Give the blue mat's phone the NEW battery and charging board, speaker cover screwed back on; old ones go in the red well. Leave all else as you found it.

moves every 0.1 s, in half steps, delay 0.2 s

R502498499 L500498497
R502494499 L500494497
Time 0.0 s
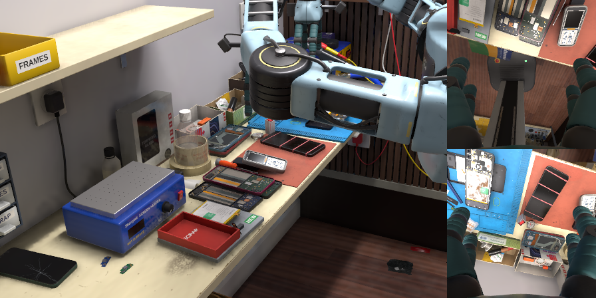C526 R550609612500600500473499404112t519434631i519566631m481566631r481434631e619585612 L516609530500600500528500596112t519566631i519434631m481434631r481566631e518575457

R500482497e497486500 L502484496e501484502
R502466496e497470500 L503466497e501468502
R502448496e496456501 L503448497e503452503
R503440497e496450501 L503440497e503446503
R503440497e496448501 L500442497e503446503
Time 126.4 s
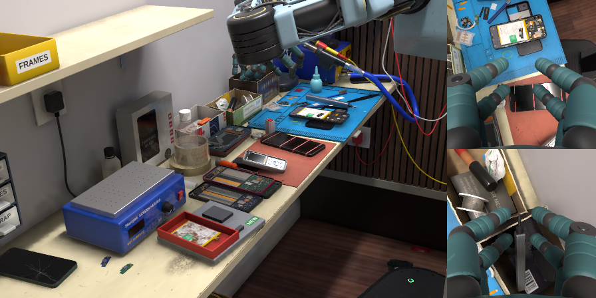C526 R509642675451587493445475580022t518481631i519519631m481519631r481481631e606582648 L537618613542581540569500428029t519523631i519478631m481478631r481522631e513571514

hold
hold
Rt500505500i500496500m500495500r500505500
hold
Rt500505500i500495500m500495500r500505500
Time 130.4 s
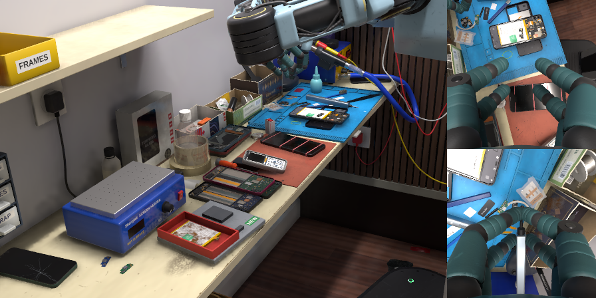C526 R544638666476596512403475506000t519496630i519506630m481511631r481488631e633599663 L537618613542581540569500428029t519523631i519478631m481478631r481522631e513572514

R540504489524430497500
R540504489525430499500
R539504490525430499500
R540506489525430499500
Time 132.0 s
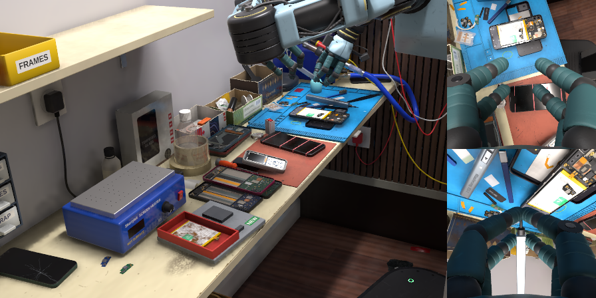C526 R566643658450586493508497400000t519496630i519506630m481511631r481488631e669589677 L537618613542581540569500428029t519523631i519478631m481478631r481522631e513571514

R523506491497430518500 L503500501
R521506492496434516500 L505502504
R516504492497446514500 L511502514
R513504494497460511500 L518502526
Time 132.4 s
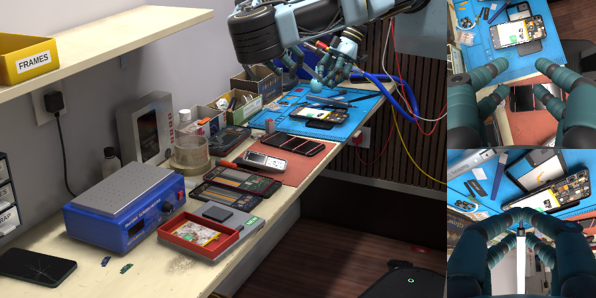C526 R571644656449581470547497412000t519496630i519506630m481511631r481488631e674586677 L537618613542581540569500428029t519523631i519478631m481478631r481522631e513571514

R507502496499476505500 L527504540
Rt499513492i500479487m500477487r500524487 L535506549
Rt499510495i500483491m500481491r500519491 L539506556
R502498499 L542504557
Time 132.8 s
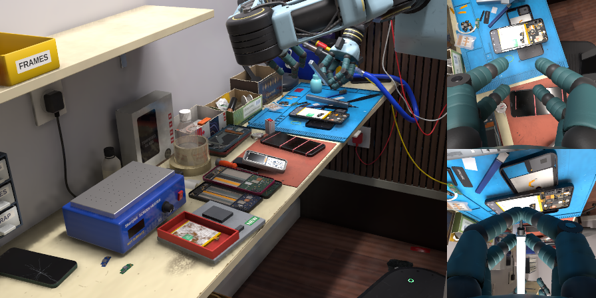C526 R573645654454577456569500427000t519496630i519506630m481511631r481488631e674586677 L539619617542581540569500428029t519523631i519478631m481478631r481522631e512573518

Rt500510495 L539502556
L537502553
L530502542
L523502530
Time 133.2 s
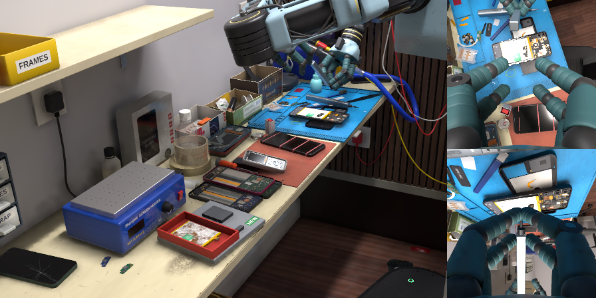C526 R573645654454577455570500428000t518495630i519506630m481511631r481488631e674587677 L545620626542581540569500428029t519523631i519478631m481478631r481522631e511576528

hold
L506500506
hold
hold
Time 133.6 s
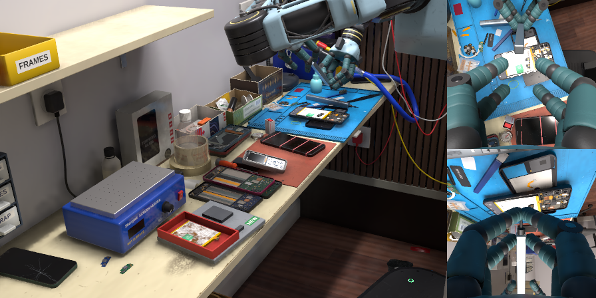C526 R573645654454577455570500428000t519495630i519506630m481511631r481488631e674587677 L550620632542581540569500428029t519523631i519478631m481478631r481522631e512578535

hold
hold
R499500498
hold
hold
R499500498
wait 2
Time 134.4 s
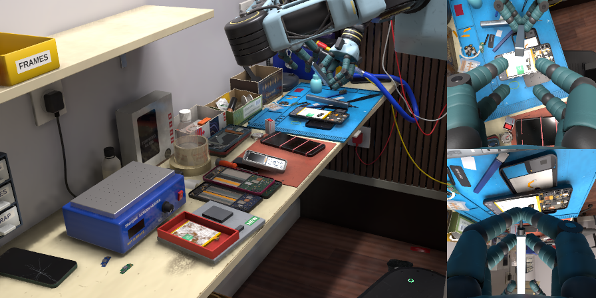C526 R573645654454577455570499428000t519495630i519506630m481511631r481488631e673587677 L550620632542581540569500428029t519523631i519478631m481478631r481522631e512578535

hold
L503502501500502500500
L502504503
L504508507
L507514512498500501500
L512520516
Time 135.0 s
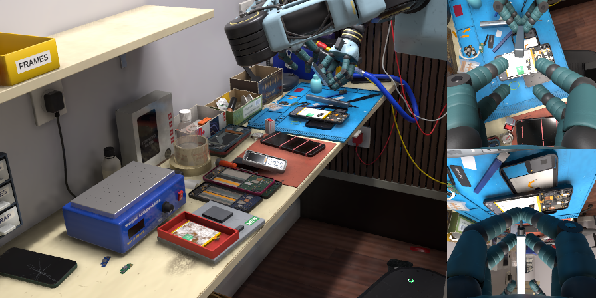C526 R573645654454577455570500428000t519495630i519506630m481511631r481488631e673587677 L550621633542581540569500427029t519523631i519478631m481478631r481522631e512578536

L519526519497500499500
L525532522
L529538525
L533542527
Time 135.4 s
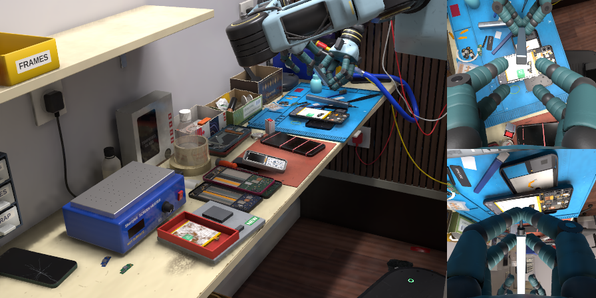C526 R573645654454577455570500428000t519495630i519506630m481511631r481488631e673587677 L552625636543582539568499427029t519523631i519478631m481478631r481522631e512580539

L533542527
L532540525501500502500
L528538523
L526534519
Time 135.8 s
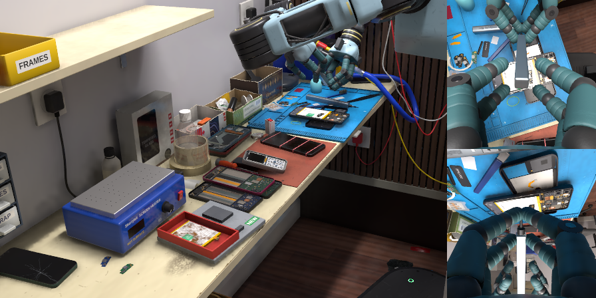C526 R573645654454577455570500428000t519495630i519506630m481511631r481488631e673587677 L557632641543582538568498427029t519523631i519478631m481478631r481522631e514583545

L521528515
L515520510
L510512505
L507506503
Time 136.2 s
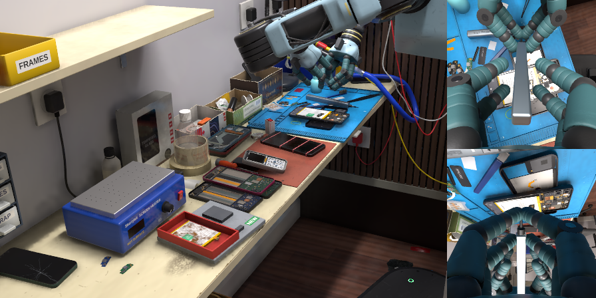C526 R573645654454577455570500428000t519495630i519506630m481511631r481488631e673587677 L561637644542582538568499427029t519523631i519478631m481478631r481522631e517586549

hold
L502500499
hold
hold
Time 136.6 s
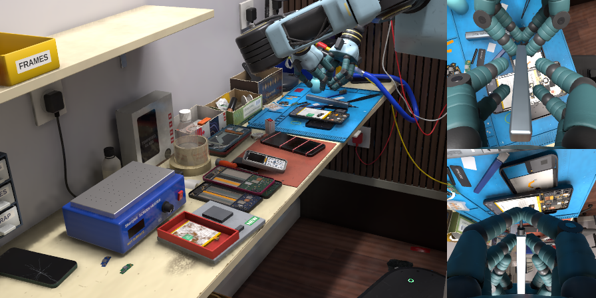C526 R573645654454577455570500428000t519495630i519506630m481511631r481488631e673587677 L562639645542582539568499427029t519523631i519478631m481478631r481522631e518587550

hold
hold
L501498497
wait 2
L499500498
L500502500
L501506502
L504508502
L505508504
L507508503
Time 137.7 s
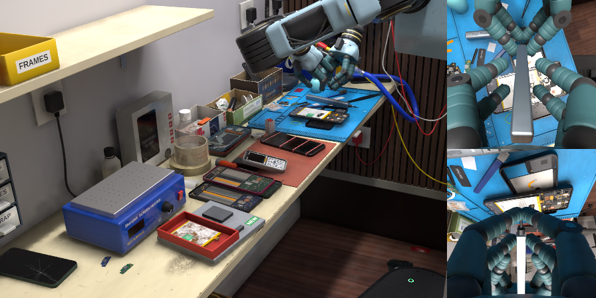C526 R573645654454577455570500428000t519495630i519506630m481511631r481488631e673587677 L562639645542582539568499427029t519523631i519478631m481478631r481522631e518587550

L507508503
L507508503
L504506502
L504504502
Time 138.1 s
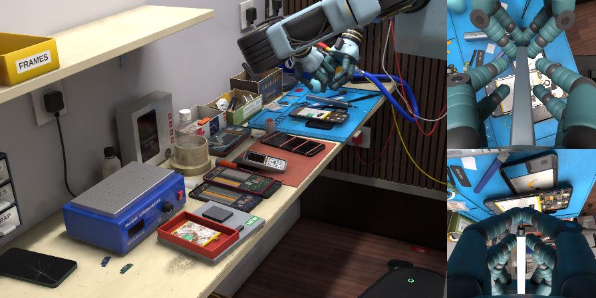C526 R573645654454577455570500428000t519495630i519506630m481511631r481488631e673587677 L563641646542582538568499427029t519523631i519478631m481478631r481522631e518588551

Rt500511494i500482489m500479489r500521489
Rt500513493i500479487m500477487r500523488
Rt500515492i500477485m500474485r500526486
Ri500476485m500473485r500527485
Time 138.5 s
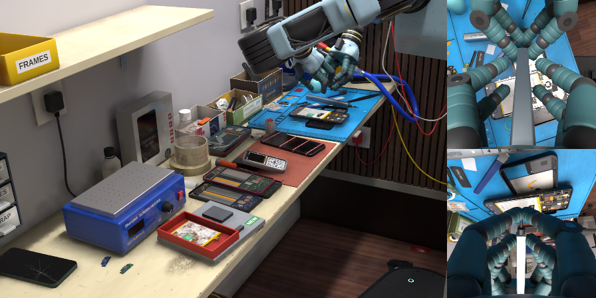C526 R573645654455577455570499428000t519496629i519506630m481511631r481488631e673587677 L563641647542582539568499427029t519523631i519478631m481478631r481522631e519588552

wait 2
Lt500495500i500505500m500505500r500495500
hold
Lt500495500i500505500m500505500r500495500
Lt500495500i500505500m500505500r500495500
Lt500495500i500505500m500505500r500495500
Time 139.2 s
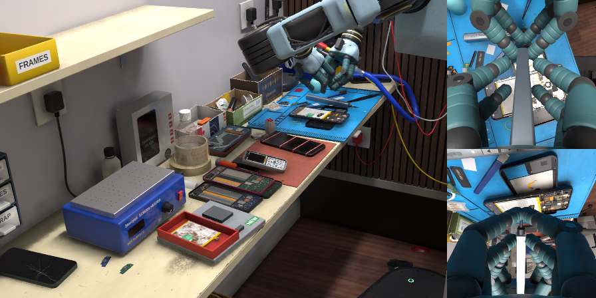C526 R573645654455577455570499428000t519496629i519506630m481511631r481488631e673587677 L563641647542582539568499427022t519519631i519481631m481481631r481519631e519588552

Lt500495500i500505500m500505500r500495500
Lt500499500i500505500m500505500r500495500
Li500505500m500505500r500495500
Li500501500m500505500r500495500
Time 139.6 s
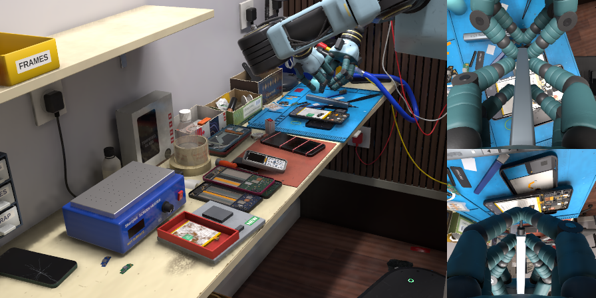C526 R573645654455577455570499428000t519496629i519506630m481511631r481488631e673587677 L563641647542582539568499427012t519514631i519486631m481486631r481514631e519588552

Lm500505500r500495500
Lm500505500r500495500
Lt500495498i500508497m500505497r500495497
Lt500489496i500517493m500513493r500487493
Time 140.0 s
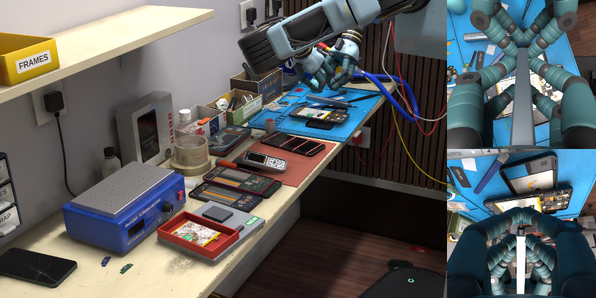C526 R573645654455577455570499428000t519496629i519506630m481511631r481488631e673587677 L563641647542582539568499427011t519515632i519487632m481492631r481508631e519588552

Lt500484492i500525487m500520487r500480487
Lt500484493i500525487m500521488r500479488
Lt500484493
Rm500474485 Lm500520488
Rt500510495i500483490m500480490r500521490
Rt500499499i500496497m500492496r500509496
Rt500492501i500507501m500502500r500499500
Rt500492501i500507501m500503500
Rt500493502i500508502
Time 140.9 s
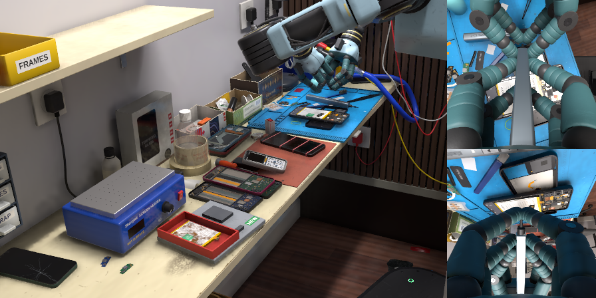C526 R573645654454577455570499428000t519495629i519505629m481512631r481487631e673587677 L563641647542582539568499427007t519513631i519489631m481495630r481505630e519588552

Rt500492501i500509501m500506500r500495500 L501500497
Ri500508500r500494500
Rt500495500r500494500
Ri500503500r500498500
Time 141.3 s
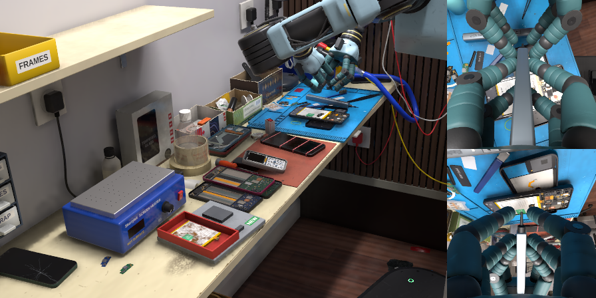C526 R573645654454577455570500428015t519484631i519515631m481516631r481484631e673587677 L563642647542582539568499427007t519513631i519490631m481495630r481505630e519589552

Rt500497500i500503500m500502500r500498500
R504496500
R507492503
R512486509
R519478516
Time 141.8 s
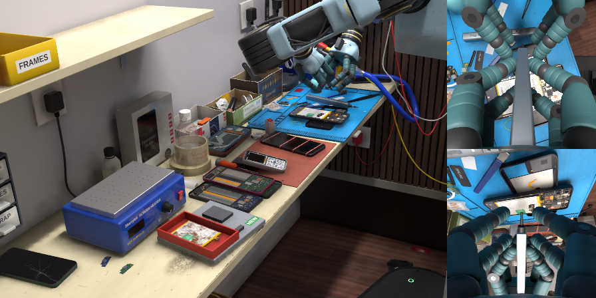C526 R573645654454577455570500428025t519479631i519520631m481520631r481480631e673587677 L563642647542582539568499427007t519513631i519490631m481495630r481505630e519589552

R526472524
R529470525
R524474520
R518480515
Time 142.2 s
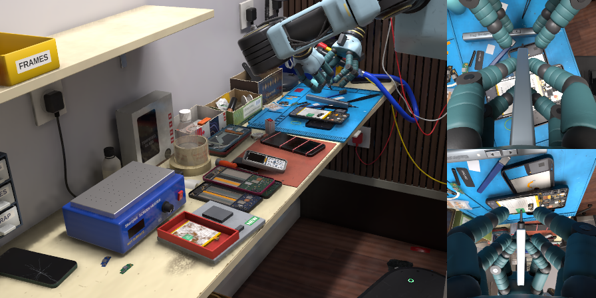C526 R576642657454577455570500428026t519479631i519521631m481521631r481479631e676585677 L563642647542582539568499427007t519513631i519490631m481495630r481505630e519589552

R511488510
hold
hold
hold
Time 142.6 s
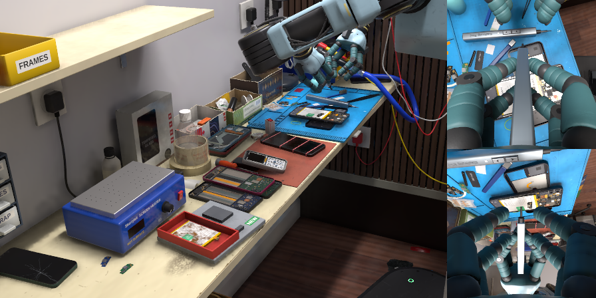C526 R579639660454577455570500428026t519479631i519521631m481521631r481479631e680582678 L563642647542582539568499427007t519513631i519490631m481495630r481505630e519589552

R501498497
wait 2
R502500496t500501500m500499500r500501500 L496498498499504503500
R505500492 L492496498498508508500
R507502489t500505498i500494498m500493498r500507498 L483494499495516515500
R510502485t500502500i500498500m500499500r500502500 L476492498492522521500
